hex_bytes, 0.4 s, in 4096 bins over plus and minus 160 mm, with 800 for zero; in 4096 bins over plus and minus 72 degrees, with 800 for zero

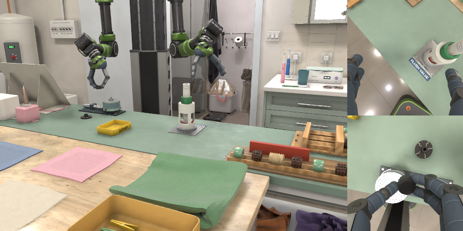R -395 305 1608, 0 99 -14, -99 2 17, 19, tips 0 -18 145, 12 19 146, -12 18 146. L 156 226 1440, 15 87 -47, -95 0 -30, 126, tips 0 75 145, 12 -74 147, -12 -74 147. Base. Camera 465, -1 28 96, 100 2 0

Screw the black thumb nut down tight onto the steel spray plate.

67663695E7F3762720F818008008008008008008008008008027FC803800800800000800800800800800800800800800800800800
